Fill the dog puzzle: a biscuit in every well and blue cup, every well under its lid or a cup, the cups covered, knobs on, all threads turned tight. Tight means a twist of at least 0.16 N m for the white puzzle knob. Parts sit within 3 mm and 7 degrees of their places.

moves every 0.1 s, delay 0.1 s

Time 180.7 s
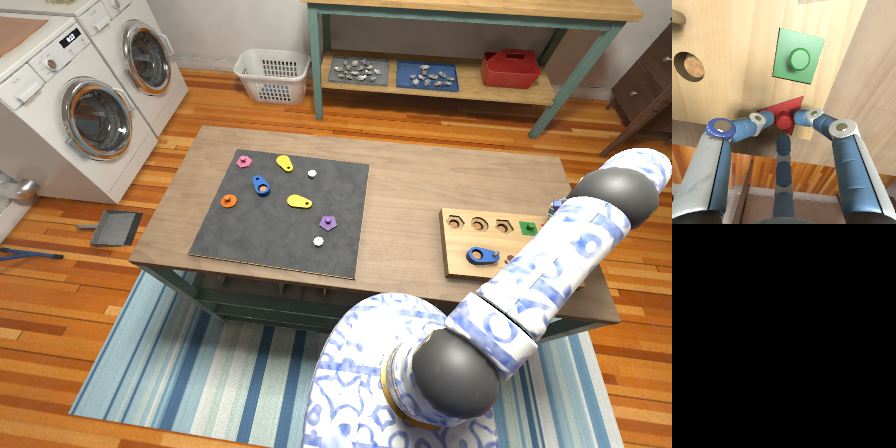C559 R663675356500600500541500591028t500478647i519511647m481511646e601585312

R500493500
R500499500
hold
hold
R493496503500501500500t500499500i501501499m499501500
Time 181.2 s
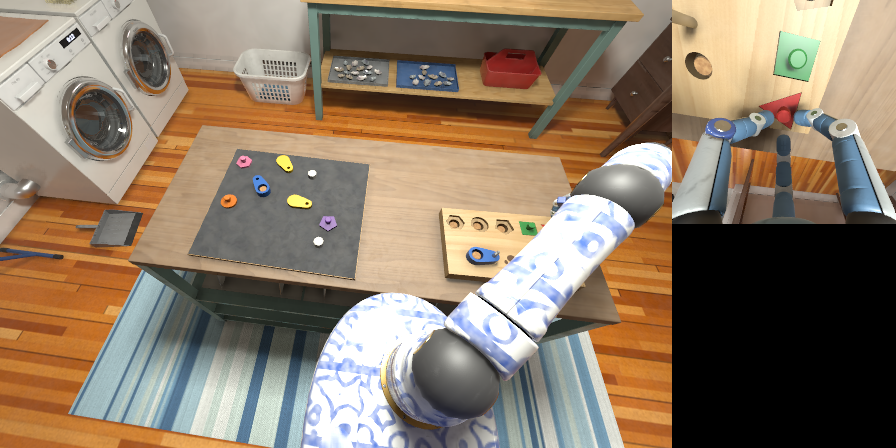C559 R663673356499600500541500591028t500478647i519511647m481511646e601584312

R485492507500503500500
R472493513500505500500
R461498518499507500500
R455500521499508500500
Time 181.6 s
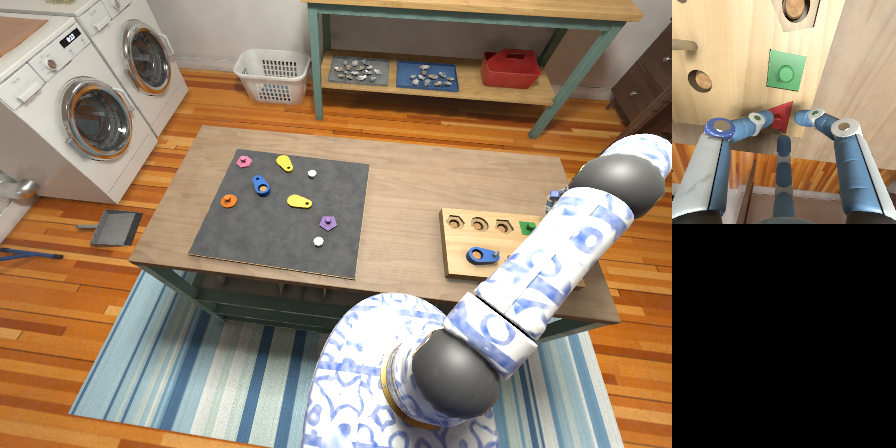C559 R654671361500600500546500589030t500477647i520512646m480511647e593576315

R452501522500508500500
R451502523500508501500
R450503523500509501500e469489514
R451504523500509501500
